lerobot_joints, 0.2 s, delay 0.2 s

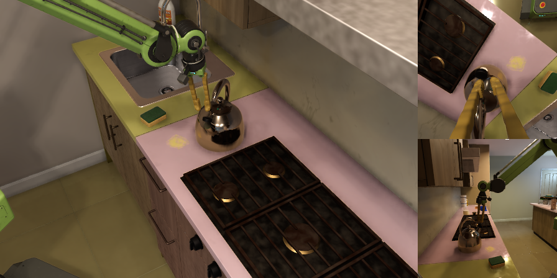R joints 41 38 128 -1 82 -52, 656 -527 196, 8 -10 -99, -19 98 -12, 14. Torso joints 334. Camera -350 -1025 1069, 67 32 -67, 42 -91 -1
{"j1.pos": 40.6, "j2.pos": 37.9, "j3.pos": 128.0, "j4.pos": -0.7, "j5.pos": 81.8, "j6.pos": -51.6, "grip.pos": 14, "t1.pos": 334.4}

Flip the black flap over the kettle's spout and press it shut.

{"j1.pos": 44.3, "j2.pos": 38.3, "j3.pos": 128.0, "j4.pos": 7.6, "j5.pos": 81.1, "j6.pos": -44.8, "grip.pos": 14, "t1.pos": 334.4}
